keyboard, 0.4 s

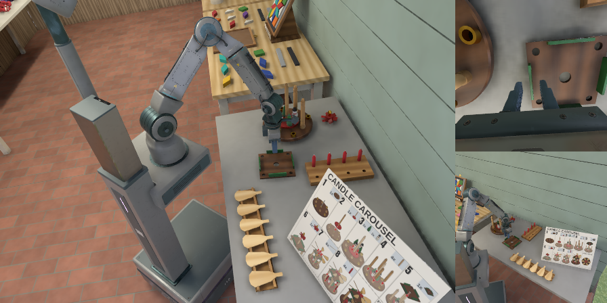R 63 985 1068, 0 100 0, -2 0 -100, 30. Base. Camera 1027, -10 67 73, 99 14 0

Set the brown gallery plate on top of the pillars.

> f15
